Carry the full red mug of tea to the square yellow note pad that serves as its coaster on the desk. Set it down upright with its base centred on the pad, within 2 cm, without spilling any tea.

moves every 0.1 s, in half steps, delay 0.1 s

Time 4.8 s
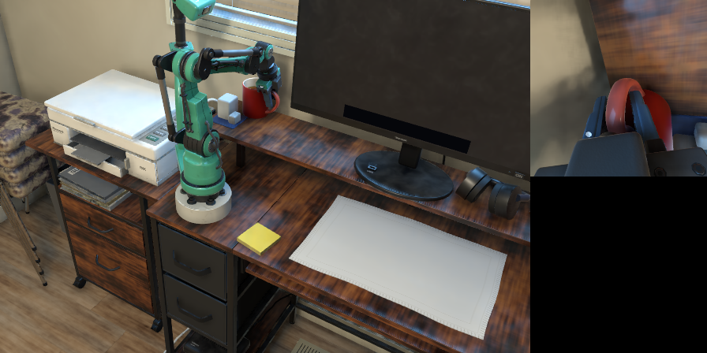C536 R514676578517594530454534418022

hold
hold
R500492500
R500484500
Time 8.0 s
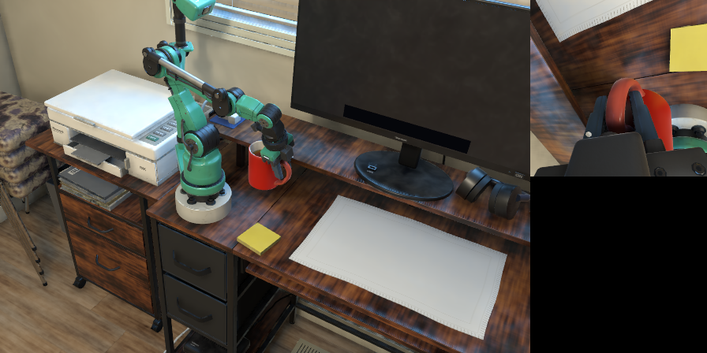C536 R520679493522594526441534427021

R492558416502506502500
R491556424502506502500
R493552436
R497546451500504502500
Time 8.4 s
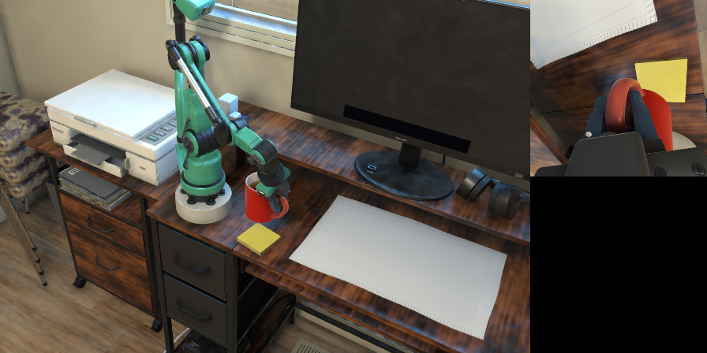C536 R519691477523594526438535430021

R498534473
R500522488
R499510496
hold
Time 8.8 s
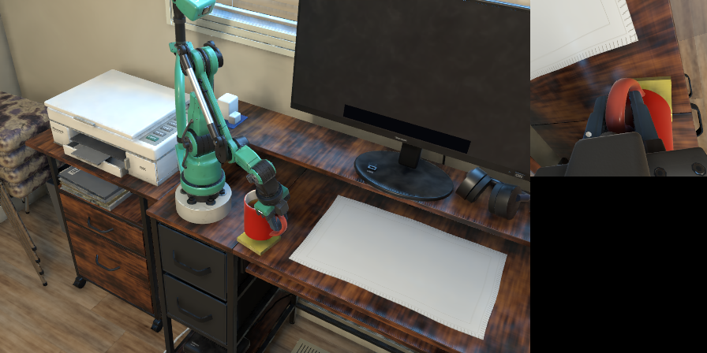C536 R518698471523594525437534430021

hold
hold
R500504500
R500512500
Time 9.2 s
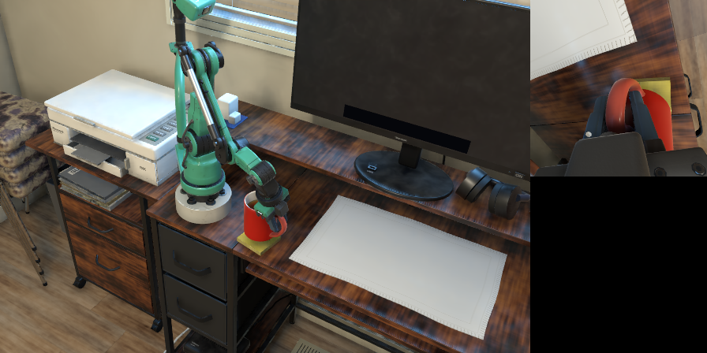C536 R518698471523594525437534430021

R500514500
R500512500
R500510500
R500508500
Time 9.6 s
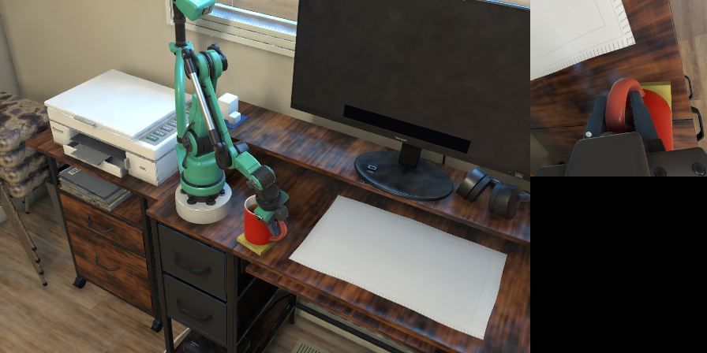C536 R518702471523594525437534430021

hold
R498502498
hold
hold
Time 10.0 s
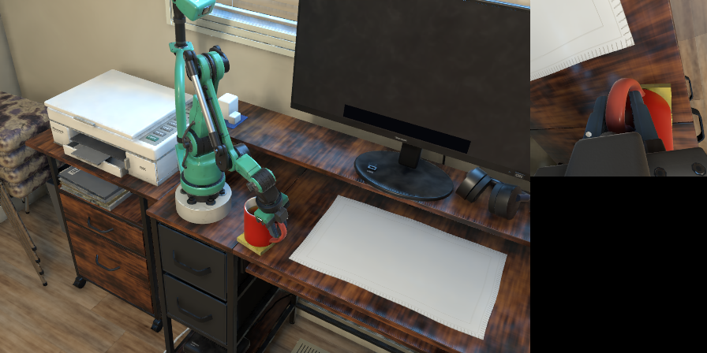C536 R518703471523594526437534430021

R500500500
hold
R500496500
hold
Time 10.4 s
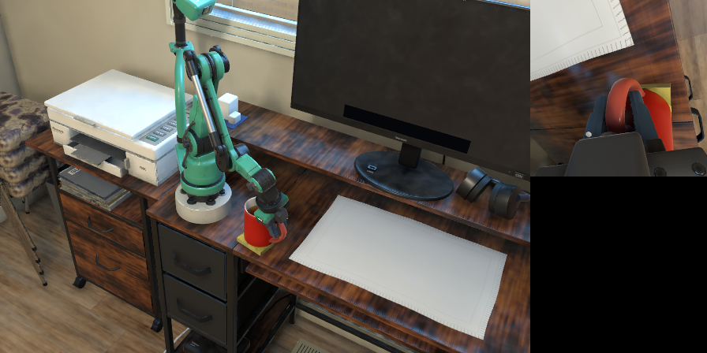C536 R518703471523594525437534430021

hold
hold
R500502500502500500540
R500502500502500500540
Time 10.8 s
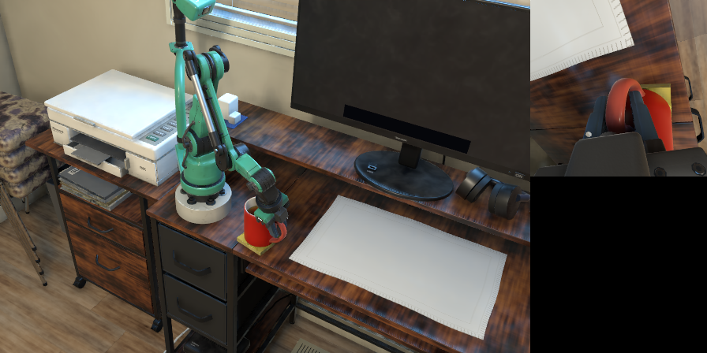C536 R518703471523594525437534430021

R500500500500500500540
R500500500500500500535
hold
hold
